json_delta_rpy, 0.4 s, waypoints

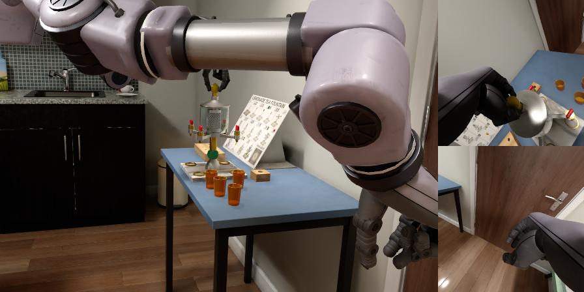R 467 -706 236, 3 26 -96, 100 2 4, 19, tips 14 30 125, 22 64 125, 5 63 125, -11 40 66, -27 38 60. L 630 400 329, 0 1 -100, -93 37 1, 23, tips 15 -26 124, 22 -64 125, 5 -64 125, -12 -41 57, -27 -39 53. Base. Camera 160 -1033 440, 32 92 -21, 95 -32 3

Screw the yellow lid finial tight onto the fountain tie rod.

{"right": {"position": {"x": 0.5, "y": -0.2, "z": 0.0}, "rotation": {"roll": -0.1, "pitch": 0.0, "yaw": 0.0}}, "left": {"position": {"x": 0.4, "y": 0.3, "z": 0.6}, "rotation": {"roll": -0.5, "pitch": 0.0, "yaw": -45.1}, "grip": 0.09, "thumb": {"thumb_x": 1.4, "thumb_y": -18.7, "thumb_z": -5.4}, "index": {"index_x": -0.9, "index_y": 11.0, "index_z": -3.5}, "middle": {"middle_x": 0.0, "middle_y": 8.1, "middle_z": -3.2}, "ring": {"ring_x": 0.0, "ring_y": -0.9, "ring_z": -1.2}, "little": {"little_x": 0.1, "little_y": -0.6, "little_z": -1.5}}}
